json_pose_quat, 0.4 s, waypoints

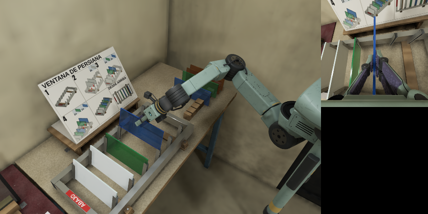R 669 414 170, 53 36 -77, 26 -93 -26, 5. Camera 67 791 890, 58 -47 -67, -62 -78 2
{"arm": {"position": [0.669, 0.414, 0.170], "rotation": [0.165, -0.937, -0.084, -0.296], "gripper": 0.005}}

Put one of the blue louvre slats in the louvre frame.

{"arm": {"position": [0.665, 0.426, 0.126], "gripper": 0.000}}
